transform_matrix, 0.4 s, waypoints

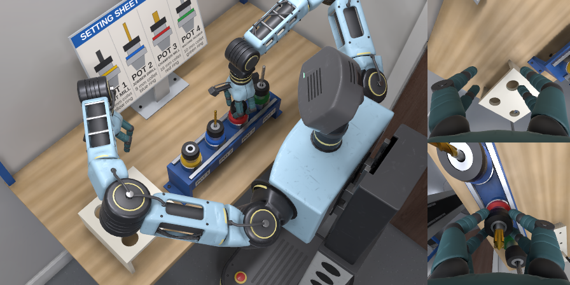R 349 -92 175, 0 -1 -100, 88 -47 0, 30, tips 20 -22 130, 19 23 131, -19 25 131, -19 -24 131. L 537 230 202, 0 0 -100, -83 -56 0, 70, tips 19 43 131, 19 -43 131, -19 -43 131, -19 43 131. Base. Camera -91 585 1301, 32 -41 -86, -78 -62 0
right matrix: 0.470 0.882 -0.004 0.349 0.882 -0.470 -0.006 -0.092 -0.007 0.000 -1.000 0.175; gripper: 0.030; thumb: 0.020 -0.022 0.130; index: 0.019 0.023 0.131; middle: -0.019 0.025 0.131; ring: -0.019 -0.024 0.131
left matrix: 0.564 -0.826 0.003 0.537 -0.826 -0.564 -0.002 0.230 0.004 -0.001 -1.000 0.202; gripper: 0.070; thumb: 0.019 0.043 0.131; index: 0.019 -0.043 0.131; middle: -0.019 -0.043 0.131; ring: -0.019 0.043 0.131
base: 0.000 0.000 0.000

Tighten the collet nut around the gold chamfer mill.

right matrix: 0.430 0.903 -0.001 0.349 0.903 -0.430 -0.004 -0.093 -0.004 0.001 -1.000 0.242; gripper: 0.053; thumb: 0.019 -0.035 0.131; index: 0.019 0.034 0.131; middle: -0.019 0.034 0.131; ring: -0.019 -0.036 0.131
left matrix: 0.564 -0.826 0.003 0.536 -0.826 -0.564 -0.001 0.230 0.003 -0.002 -1.000 0.202; gripper: 0.069; middle: -0.019 -0.044 0.131
